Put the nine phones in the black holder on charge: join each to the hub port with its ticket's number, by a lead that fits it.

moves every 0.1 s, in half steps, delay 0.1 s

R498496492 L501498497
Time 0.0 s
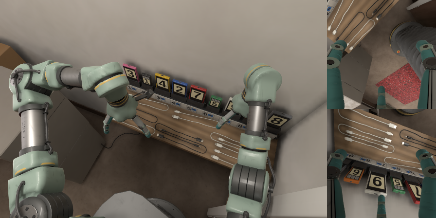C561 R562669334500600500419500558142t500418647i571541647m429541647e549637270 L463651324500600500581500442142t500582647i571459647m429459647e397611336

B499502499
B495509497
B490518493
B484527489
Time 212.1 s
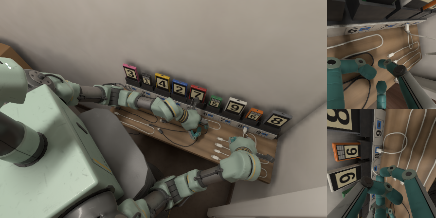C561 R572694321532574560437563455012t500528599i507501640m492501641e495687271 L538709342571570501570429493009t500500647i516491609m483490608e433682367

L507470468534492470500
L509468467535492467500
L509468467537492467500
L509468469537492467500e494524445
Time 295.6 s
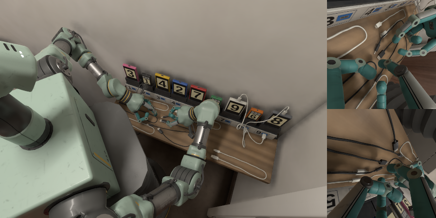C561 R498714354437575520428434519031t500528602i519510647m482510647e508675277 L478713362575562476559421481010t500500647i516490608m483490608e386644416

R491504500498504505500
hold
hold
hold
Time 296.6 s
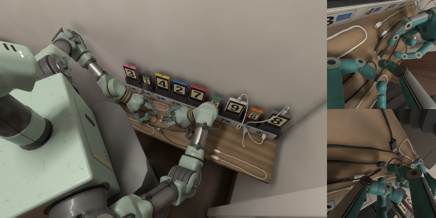C561 R497715355435573521431432522031t500529602i519510647m482510647e508676277 L478713362575562476559421481010t500500647i516490608m483490608e386645416

hold
hold
hold
R497502499 L502500495
R496508500 L507506492
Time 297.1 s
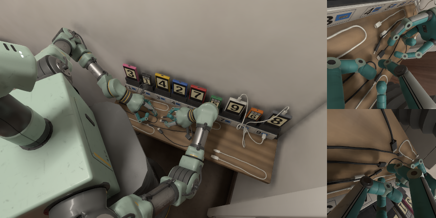C561 R497716354435573521430432522031t500529602i519510647m482510647e508676277 L478713362575562476559421481010t500500647i516490608m483490608e387645416

R493518499 L515516486
R493524499 L522524485
R493526499 L523526482
R495522498 L519526484
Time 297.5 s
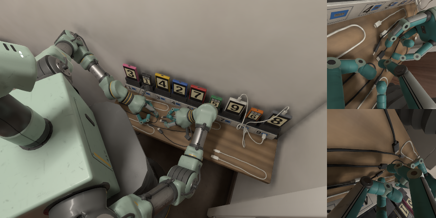C561 R496719355435573521431432522031t500528603i519510647m482510647e506676277 L481716360575562476559421481010t500500647i516490608m483490608e389649415

R497516499 L510522489
R499508498 L502518495
L496512497
L496508500
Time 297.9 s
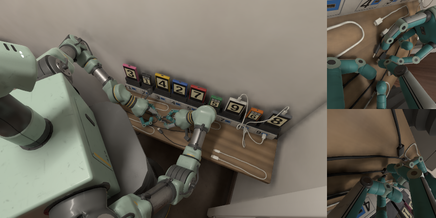C561 R496722355435573521431432522031t500529602i519510647m482510647e505677278 L483720359575562476559421481010t500500647i516490608m483490608e391652413

L496504500
L496502500
Lm500500501
Lm500499501
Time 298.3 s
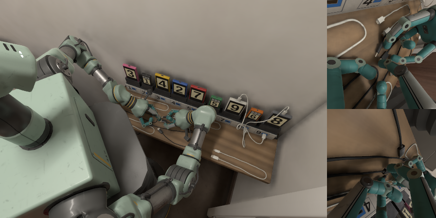C561 R496722355435573521431432522031t500528603i519510647m482510647e505677278 L482721359575562476559421481009t500500647i516490608m484491607e390652413

hold
L498500496
hold
Lm499498501
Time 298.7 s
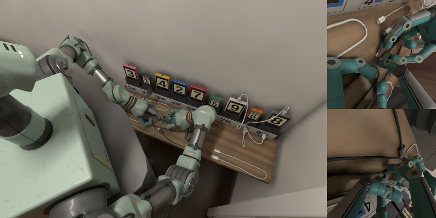C561 R496722355435573521431432522031t500529602i519510647m482510647e505677278 L482721359575562476559422481009t500500647i516490608m484492608e390652413

hold
R498498496 Lm499498502
R498498496502498499500 L499496498m499497502
L501494497501500497500
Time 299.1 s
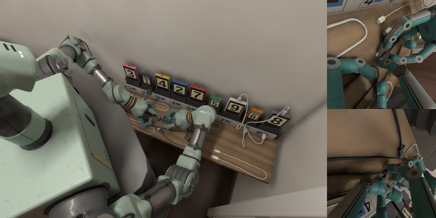C561 R496722355435573521430432522031t500529602i519510647m482510647e505677278 L482721359575562476559422481009t500500647i516490608m484491608e390652413

R499498498 L503490496
R499498498500498500500 L504488494
L505490493501498497500
L505496493m500501500
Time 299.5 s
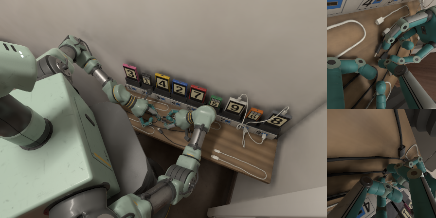C561 R496722355435573520430432521031t500528603i519510647m482510647e505677278 L483720359575561476558421481011t500500647i516490608m483489609e390652413

L503502496m500501499
L499506498
L495506498m501501499
L495506498
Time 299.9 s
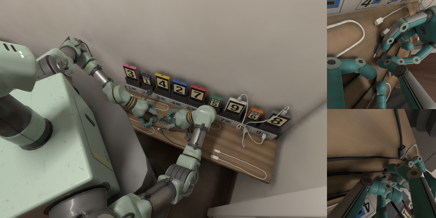C561 R496722355435573520430432521031t500529602i519510647m482510647e505676278 L483720359576561477558421482010t500500647i516490608m483491608e390653413

L495506498
L496504500
hold
Lt500499500m499497502
